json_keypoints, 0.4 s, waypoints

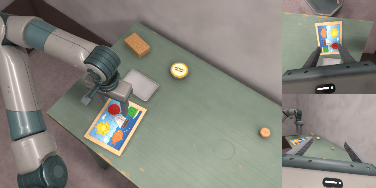R 659 -112 322, 6 100 -7, 100 -6 4, 128. L 288 439 133, 0 0 -100, -85 52 0, 70. Camera 354 32 995, 3 46 -89, 99 -12 -3
{"right": {"points": [651.3, -231.1, 330.3, 585.1, -107.2, 318.6, 732.7, -116.1, 324.8]}, "left": {"points": [288.6, 439.1, 253.3, 249.8, 462.1, 133.4, 326.4, 415.6, 133.2]}}

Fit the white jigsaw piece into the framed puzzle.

{"done": true}
